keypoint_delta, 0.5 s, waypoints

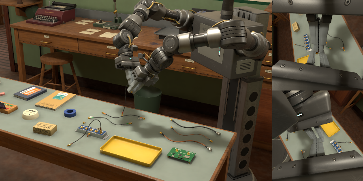R -9 629 1531, 21 79 -57, -74 -26 -63, 1. L -6 655 1511, -60 79 16, 73 45 52, 15. Camera 849, 1 40 92, 100 -2 0

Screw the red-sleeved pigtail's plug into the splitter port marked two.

R500500500497499497504501502 L500500500489494493510507508
